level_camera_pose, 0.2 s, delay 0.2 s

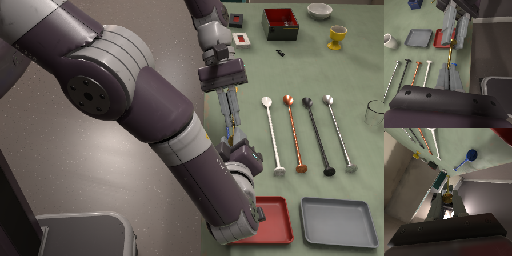R 80 540 524, 10 26 96, -73 67 -11, 24. L 85 552 592, 21 69 -70, -95 30 1, 6. Camera 665, 0 70 72, 100 0 0
R520635381510526596427567489024 L521638398521569430405530501006

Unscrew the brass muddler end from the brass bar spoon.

R520635381510527596494596474000 L521638398520569430405530502000
